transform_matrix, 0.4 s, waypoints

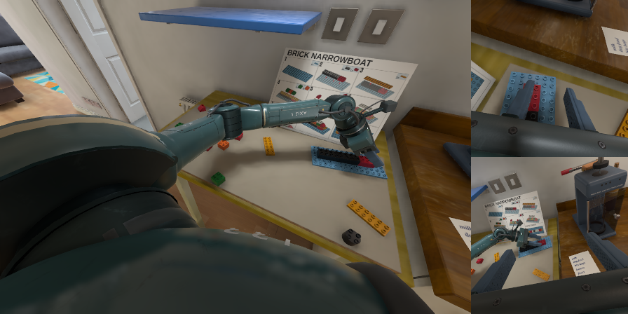R 346 -274 388, 87 33 -38, 34 -94 -5, 110. L 614 -52 78, 27 -73 -63, -94 -35 0, 46. Base. Head 41 47. Camera 89 53 424, 51 45 -73, 66 -75 0
right matrix: 0.369 0.336 0.866 0.346 0.083 -0.940 0.330 -0.274 0.926 -0.050 -0.375 0.388; gripper: 0.110
left matrix: 0.214 -0.937 0.275 0.614 -0.587 -0.348 -0.731 -0.052 0.780 -0.005 -0.625 0.078; gripper: 0.046
base: 0.000 0.000 0.000
head: 0.719 0.818

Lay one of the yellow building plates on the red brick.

right matrix: 0.369 0.336 0.867 0.346 0.083 -0.941 0.329 -0.274 0.926 -0.050 -0.375 0.388
left matrix: -0.078 -0.993 -0.090 0.489 -0.643 0.119 -0.757 -0.086 0.762 -0.001 -0.647 0.090
head: 0.716 0.818
